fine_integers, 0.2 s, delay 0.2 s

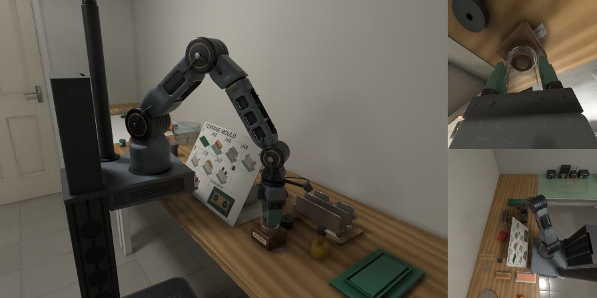R 308 -370 915, 0 0 -100, -42 -91 0, 57. Base. Camera -201 -940 1364, 49 82 -31, 86 -51 2
30772,-36968,91495,30667,-6706,38,5686,0,0,0

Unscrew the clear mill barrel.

30722,-37041,91498,30726,6076,-12,4690,0,0,0
